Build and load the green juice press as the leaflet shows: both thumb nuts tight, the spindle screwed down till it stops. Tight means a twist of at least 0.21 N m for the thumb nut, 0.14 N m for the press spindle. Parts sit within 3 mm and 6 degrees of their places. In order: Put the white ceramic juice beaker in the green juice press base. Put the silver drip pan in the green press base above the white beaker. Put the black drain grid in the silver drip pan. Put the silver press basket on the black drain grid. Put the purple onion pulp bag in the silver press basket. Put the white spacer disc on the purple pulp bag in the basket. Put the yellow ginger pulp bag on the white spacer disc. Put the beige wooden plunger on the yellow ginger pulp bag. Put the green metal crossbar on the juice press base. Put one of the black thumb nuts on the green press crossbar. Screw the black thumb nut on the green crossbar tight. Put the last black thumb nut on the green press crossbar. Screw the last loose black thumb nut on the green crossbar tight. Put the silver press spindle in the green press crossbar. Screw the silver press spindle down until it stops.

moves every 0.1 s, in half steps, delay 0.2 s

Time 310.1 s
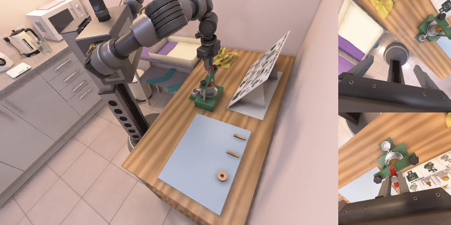C549 R527632422500600500588500548019e490544376 L489590489500600500493500400110e485523551

R500500500500616500500e500500500
R500500500500616500500e500496502
R500500500500616500500e500496502
R500500500500616500500
R500500500500614500500e500498502
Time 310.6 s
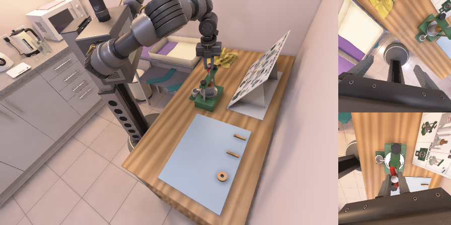C549 R527632422500600500588500453019e490544376 L489590489500600500493500400110e485523551

R500500500500616500500
R500500500500592500500e500500502
R500500500500550500500
R500500500500516500500
hold
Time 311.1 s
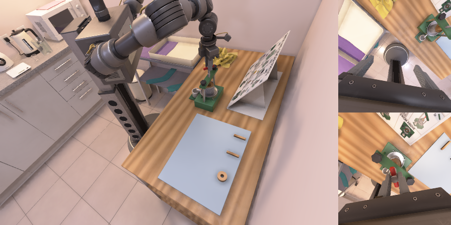C549 R527632422500600500520500402019e490545375 L489590489500600500493500400110e485523551

hold
R500500500500500500540
R500500500500500500540
R500500500500500500540
R500500500500500500538
